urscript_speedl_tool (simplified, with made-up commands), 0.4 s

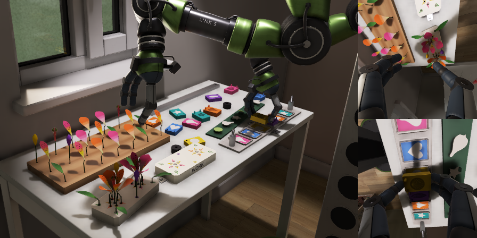R 296 551 1222, 0 100 0, -76 0 66, 53, tips 0 -35 145, 12 35 146, -12 35 147. L -88 387 869, -27 96 5, 47 18 -87, 64, tips 0 41 146, 12 -40 147, -12 -40 147. Base. Camera 608, 2 43 90, 100 -4 0

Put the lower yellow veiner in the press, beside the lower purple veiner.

right: speedl(in_tool([0.006, 0.000, 0.044, 0.00, 0.00, 0.00]), a=5)
right: rq_move(179)
right: set_thumb([0.000, 0.000, 0.000])
right: set_index([0.000, 0.000, 0.000])
right: set_middle([0.000, 0.000, 0.000])
left: speedl(in_tool([0.000, 0.000, 0.000, 0.00, 0.00, 0.00]), a=5)
left: rq_move(125)
left: set_thumb([0.000, 0.000, 0.000])
left: set_index([0.000, 0.000, 0.000])
left: set_middle([0.000, 0.000, 0.000])
set_base([0.000, 0.000, 0.000])
